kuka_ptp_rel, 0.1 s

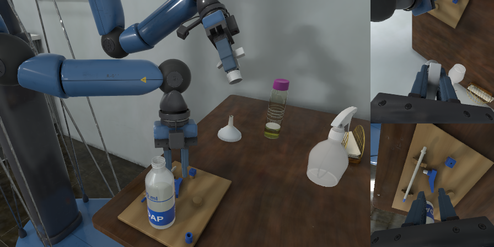R joints -36 18 71 -10 -89 90, 478 23 71, 10 -14 -98, 81 59 0, 27. L joints 11 3 121 30 -93 11, 533 189 292, 54 -40 -74, -5 86 -50, 21. Torso joints 745. Base. Camera 721 -364 444, -44 77 -47, 87 49 0

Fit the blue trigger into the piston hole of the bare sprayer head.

R: PTP_REL {A1 0.28, A2 0.37, A3 -2.09, A4 0.00, A5 1.75, A6 0.02}
L: GRIP(0.0)
